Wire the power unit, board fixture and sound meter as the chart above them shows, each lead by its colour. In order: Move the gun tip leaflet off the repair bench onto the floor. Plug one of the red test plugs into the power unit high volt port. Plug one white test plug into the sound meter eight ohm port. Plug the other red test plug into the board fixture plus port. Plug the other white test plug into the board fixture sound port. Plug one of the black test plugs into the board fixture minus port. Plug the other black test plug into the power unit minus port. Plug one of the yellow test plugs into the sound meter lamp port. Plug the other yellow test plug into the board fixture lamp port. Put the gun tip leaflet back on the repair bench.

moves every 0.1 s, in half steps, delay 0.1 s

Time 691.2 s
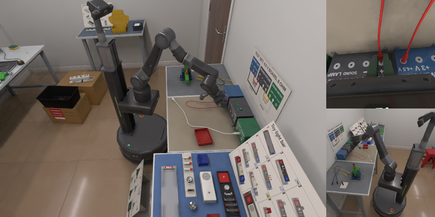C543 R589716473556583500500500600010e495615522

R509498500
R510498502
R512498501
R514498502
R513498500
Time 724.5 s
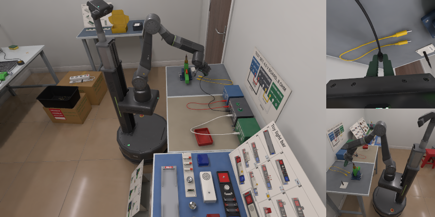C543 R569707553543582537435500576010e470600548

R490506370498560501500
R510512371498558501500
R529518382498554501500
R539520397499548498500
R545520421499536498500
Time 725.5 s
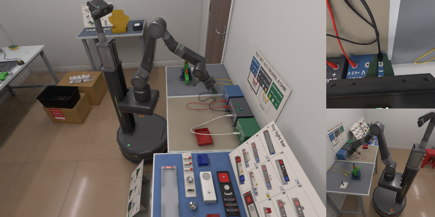C543 R582714509557582500500500600010e485606540

hold
R503500501
hold
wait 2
R500498500
R503498501
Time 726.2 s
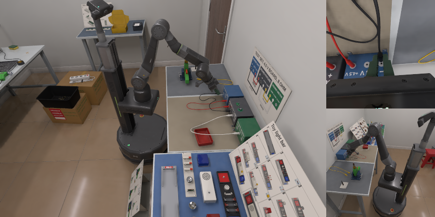C543 R586716508557582500500500600010e488608539

R507498501
R509498500
R509498500
R509498500499500498500
R509498500
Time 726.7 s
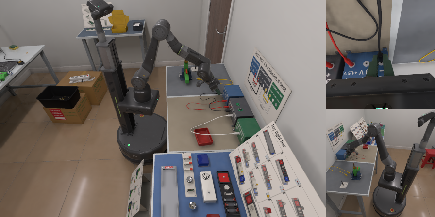C543 R589716508557582500500500600010e490609539

R507498501
R509498500
R512498501
R513498500
R512498501
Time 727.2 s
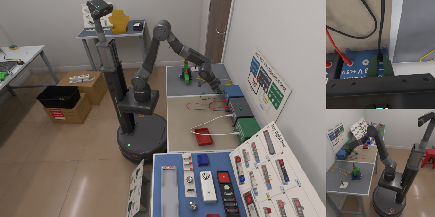C543 R591716508557582500500500600010e491609539

R516498501
R518498500
R521498501
hold
R513498500
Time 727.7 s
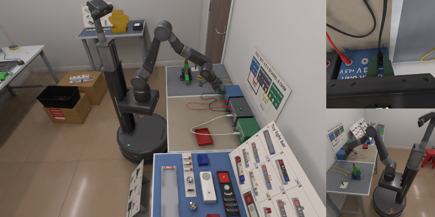C543 R592716508556583500500500600010e493610539

hold
hold
R504498500
R498498501
R496498502
R496498502
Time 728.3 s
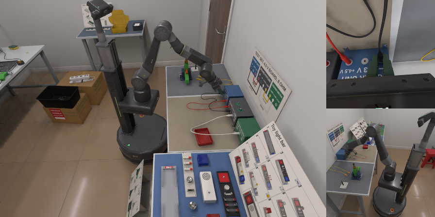C543 R592716508557582499500500600010e492610539

hold
hold
hold
R498498501500500500516
R500498500
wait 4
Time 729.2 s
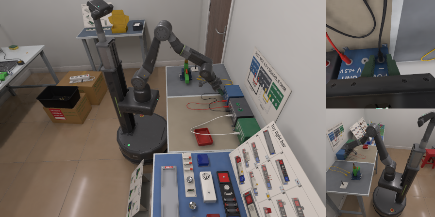C543 R592716508557582499500500600026e492610539

hold
R487482502500498500500
R476466506500494500500
R469458518500482500500
R471464531501468502500
R475474540499456503500
R479488547499448503500
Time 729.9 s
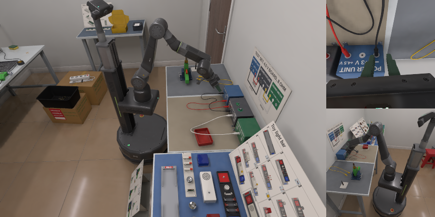C543 R586708513556583509483500599026e484606540

R481496550500444504500
R481500550500442504500
R481502550499442503500
R481502550499442503500
R481504550499442503500
